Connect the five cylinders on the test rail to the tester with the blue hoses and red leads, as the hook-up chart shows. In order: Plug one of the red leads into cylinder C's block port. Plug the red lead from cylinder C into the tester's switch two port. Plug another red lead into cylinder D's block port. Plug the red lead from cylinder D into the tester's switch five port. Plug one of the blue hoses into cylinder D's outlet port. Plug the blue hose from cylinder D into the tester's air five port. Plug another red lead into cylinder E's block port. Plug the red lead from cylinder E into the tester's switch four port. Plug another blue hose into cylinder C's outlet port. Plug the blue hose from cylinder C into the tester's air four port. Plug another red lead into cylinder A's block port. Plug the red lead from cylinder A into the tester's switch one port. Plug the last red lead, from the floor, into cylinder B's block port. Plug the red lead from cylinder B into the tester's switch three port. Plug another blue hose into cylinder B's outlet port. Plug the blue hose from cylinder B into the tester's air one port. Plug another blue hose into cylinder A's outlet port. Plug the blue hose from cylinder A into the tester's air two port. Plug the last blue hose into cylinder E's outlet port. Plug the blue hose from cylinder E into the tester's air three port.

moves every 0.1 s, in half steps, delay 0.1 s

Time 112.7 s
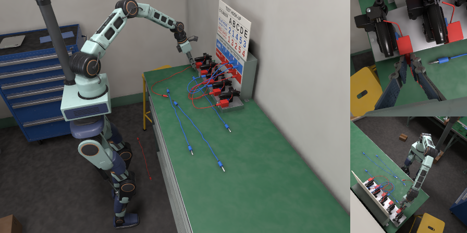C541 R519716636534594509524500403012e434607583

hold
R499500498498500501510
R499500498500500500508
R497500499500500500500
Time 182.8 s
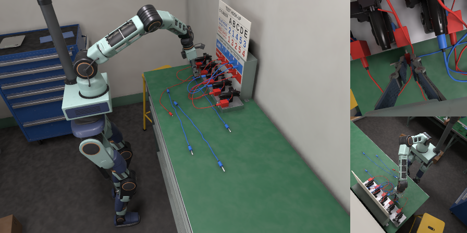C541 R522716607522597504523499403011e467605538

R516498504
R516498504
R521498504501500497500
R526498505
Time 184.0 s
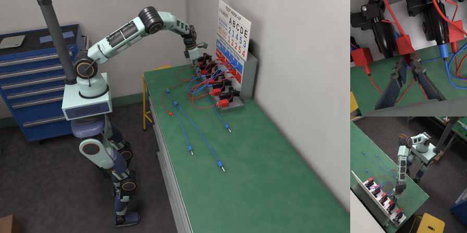C541 R526716608523597505524499403011e468607539

hold
hold
R500500500500500500500
hold
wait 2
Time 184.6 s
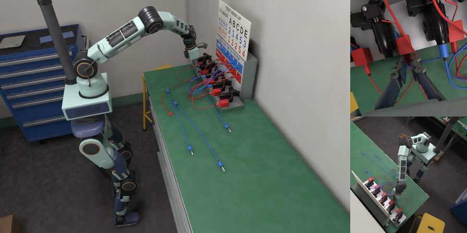C541 R526716608523597505524499403011e468607539

R498500501500500500510
R498500501500500500508
hold
hold
hold
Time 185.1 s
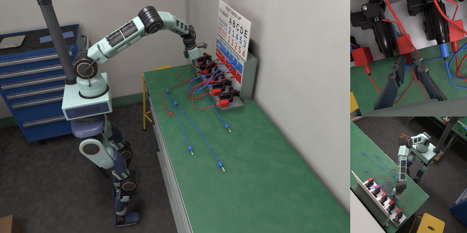C541 R526716608523597505524499403020e467607540

hold
hold
hold
R502500499
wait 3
R489480497501500502495
R475458494500500500500
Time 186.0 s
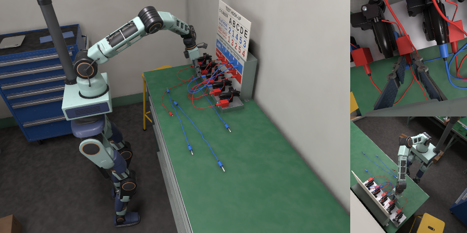C541 R526716608523597505524499403020e468607539

R463430489500500493500
R456414484503502486505
R448420459503514486500e434404467
R444444429503528489500e429414467
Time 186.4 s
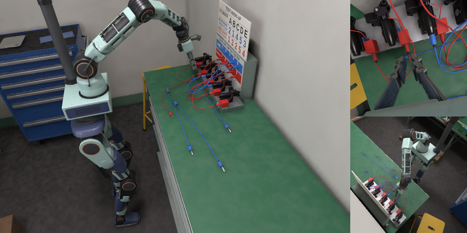C541 R517700605530595506522500402016e460593536

R448482405501540495500e436432475
R454512395497548499500e453454484
R454526388498552501500
R456526387499552503500
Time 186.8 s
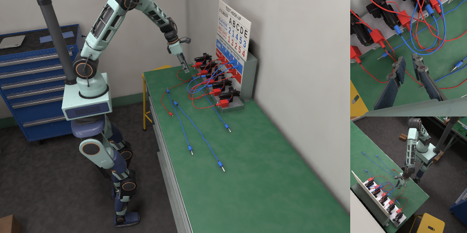C541 R506697584535594497491500400020e446577530

R454524388499550503500
R455524389498550501500
R455524389497550502500
R455524389497550502500e485488486
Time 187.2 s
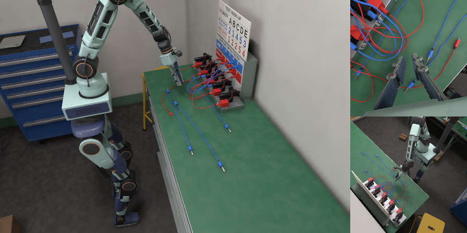C541 R494703557530594483450501413020e436570527

R453526386498550501500e489490481
R454526388498550501500
R459526399498546501500
R464528412498540501500
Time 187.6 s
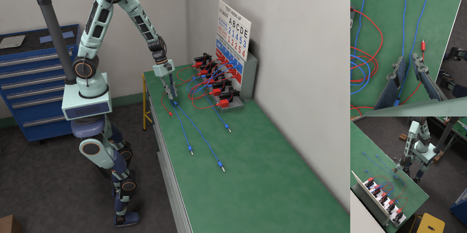C541 R484709532522594473422500438020e434568524

R476532444498526501500
R487534475498512501500
R497522495
R499508498
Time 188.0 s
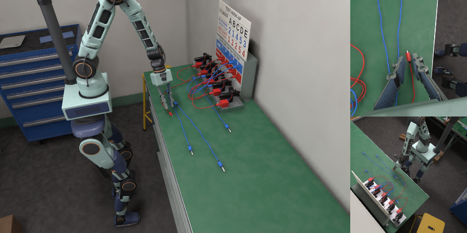C541 R481715525518594471415500448020e437570524

R500500500500500500500
hold
R501502502
R503512501500502500500
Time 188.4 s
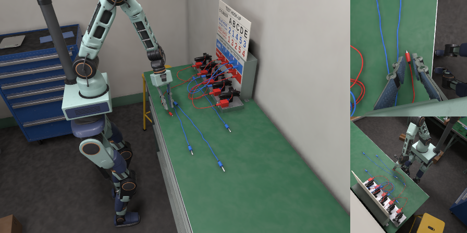C541 R481716525518594470415500448020e438571524

R506526499499504498500
R507536500501504497500
R505538501e533526508
R504530500e526522505
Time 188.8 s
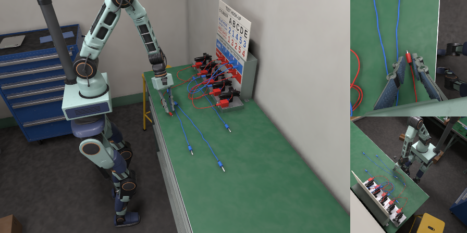C541 R482723525518594470414501450020e444575527

R502522499
R498510501500500500500
hold
R500502500
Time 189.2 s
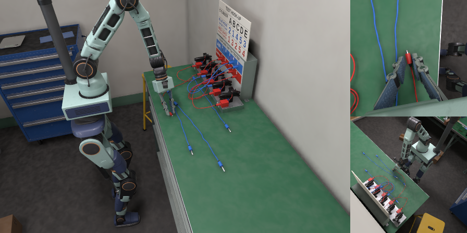C541 R482726525518594470413501450020e447577528

R500500500500500500480
hold
hold
hold
hold
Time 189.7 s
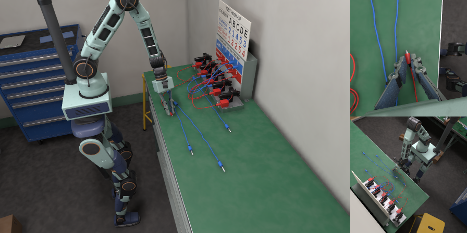C541 R482726525518594470413501450012e447577528

hold
hold
hold
R495480508
R490458522500498500500
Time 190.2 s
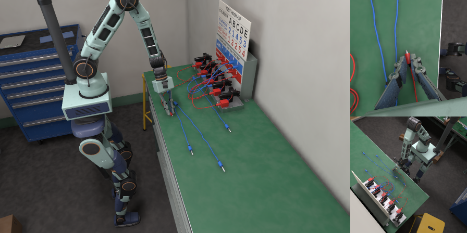C541 R482725525518594470413501450011e445576527

R484450556500486500500
R483456589500474500500
R485464611498466501500
R489466618498460501500
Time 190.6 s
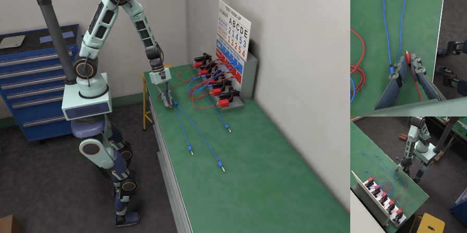C541 R479715539522594473421501439011e437571531

R510458615500454500500e485492509
R536446600503450501500
R565432578503448501500
R583426558500448500500
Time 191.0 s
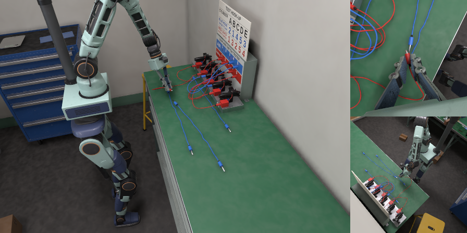C541 R481707561529594480443500418011e434569532

R594424544500450500500
R599426537502452499500
R601430533502454499500
R602436535501456497500e537520464
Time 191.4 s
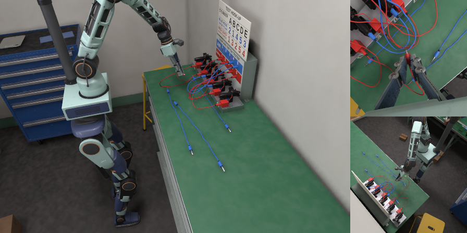C541 R501690571534594492477500403011e434568525

R610446537499458498500
R614464535499464498500
R618484537501472497500
R620500538501478497500
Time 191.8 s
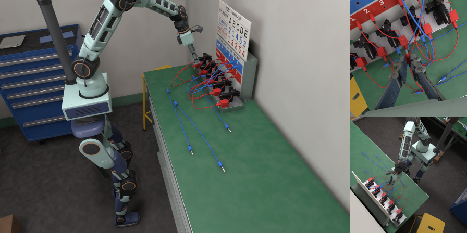C541 R528678580534594503510500401011e450580520

R619512536501482497500e579586523
R615526534501486497500e574596530
R588556527501490497500
R556582520
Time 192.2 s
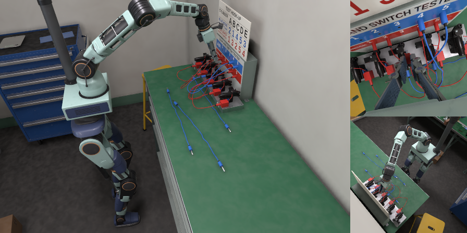C541 R551680586532594507522500402011e463595524

R529576510
R512552505
R504526502
hold
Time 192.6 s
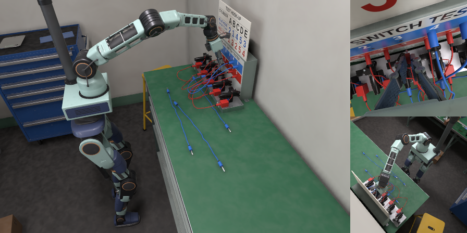C541 R559695588534594508524500403011e470607529

hold
R497500499
hold
R500500500
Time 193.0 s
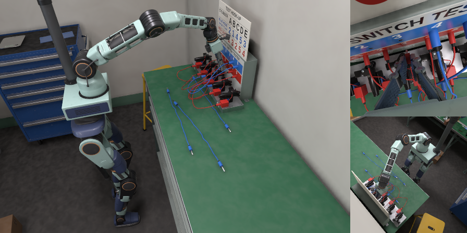C541 R559696588534594508524500403011e470607529

hold
R507502500
R513502502501498497500
R515502502
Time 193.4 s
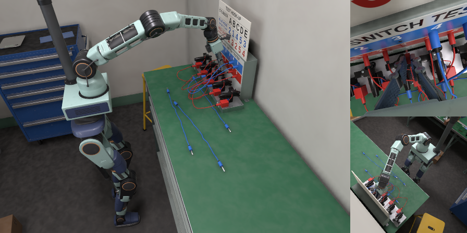C541 R560696589534594508524500403011e470608530

R515498502
R516498504
R516500504
R521498504
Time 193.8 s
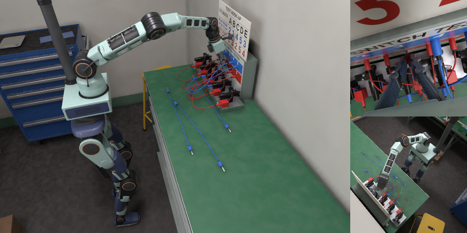C541 R563696589534594508525500403011e471612531

R524498505
R524498505
R519498505
hold
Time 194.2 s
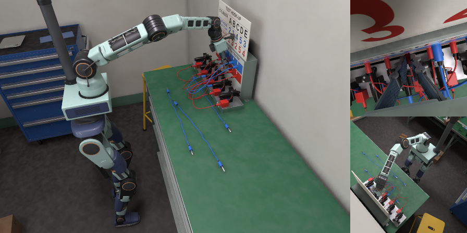C541 R565696590533594508525500403011e472614533

hold
R505498501
R497500499
R496500498
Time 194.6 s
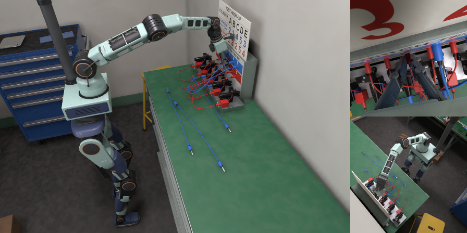C541 R565696590534594508525500403011e472614533

R496500498
hold
hold
R497500499498500501510
hold
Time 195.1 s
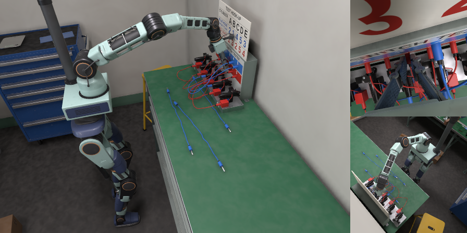C541 R564696589535593508525500403013e471612532

hold
hold
hold
hold
R489482497502500499494
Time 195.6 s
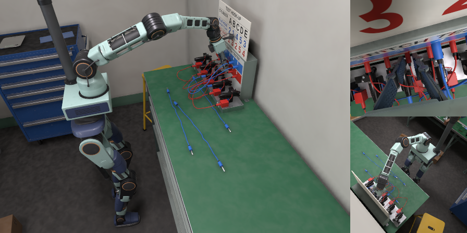C541 R564696589535593508525499403022e471612532

R477462493502498499500e488464472
R452440482501484502500
R431434474499470505505
R416428468497460507500
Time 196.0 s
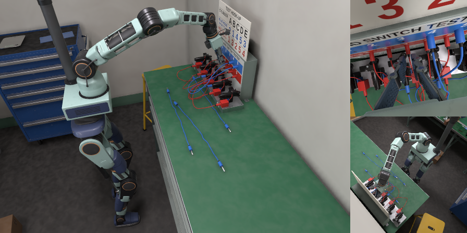C541 R557687587534593511532500405016e468604526

R409428464497454507500
R407438460497450507500e455446417
R406454456497446507500e460462417
R412486454497446507500e467480422
